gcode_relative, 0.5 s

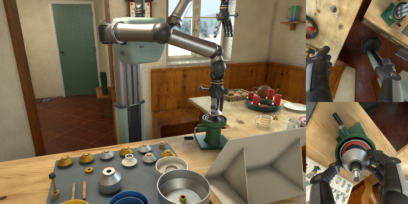R 591 83 188, -1 3 -100, -41 91 3, 69, tips 0 -47 145, 23 32 147, 0 40 147, -23 32 146. L 365 430 566, 0 0 -100, 0 -100 0, 126, tips 0 76 145, 23 -74 147, 0 -74 147, -23 -74 147. Base. Camera 1231 -857 607, -74 60 -31, 63 77 -2

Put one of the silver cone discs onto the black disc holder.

T1 G91 G1 X-0.3 Y-0.9 Z-19.6 A0.0 B0.0 C0.0 S54.3
